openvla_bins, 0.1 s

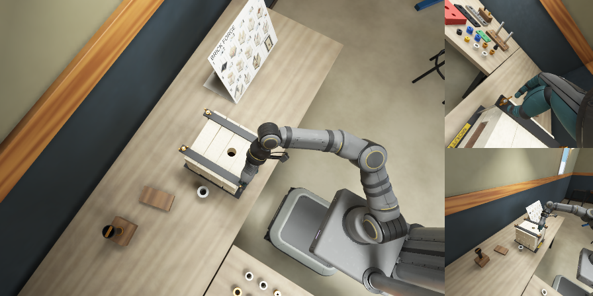R 86 106 971, 0 27 96, -57 79 -22, 11, tips 13 23 105, 13 56 105, 6 37 62. Base. Camera 1243, 0 -27 -96

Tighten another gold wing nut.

127 131 132 128 125 118 37 128 128 128 128 128 128 128 128 128 128 128 128
